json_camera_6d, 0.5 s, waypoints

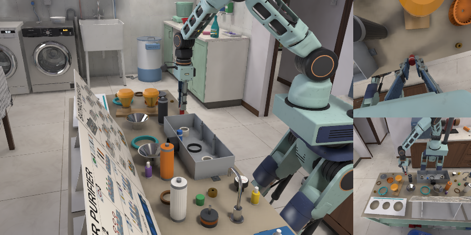R 25 -58 1327, -2 91 42, -29 -41 87, 19. Base. Camera 1361, 2 -91 -41
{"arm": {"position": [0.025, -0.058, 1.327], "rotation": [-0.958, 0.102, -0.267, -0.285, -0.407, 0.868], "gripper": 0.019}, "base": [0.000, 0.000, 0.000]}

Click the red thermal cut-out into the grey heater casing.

{"arm": {"position": [0.027, -0.110, 1.275], "rotation": [-0.958, 0.102, -0.267, -0.285, -0.407, 0.868], "gripper": 0.010}, "base": [0.000, 0.000, 0.000]}
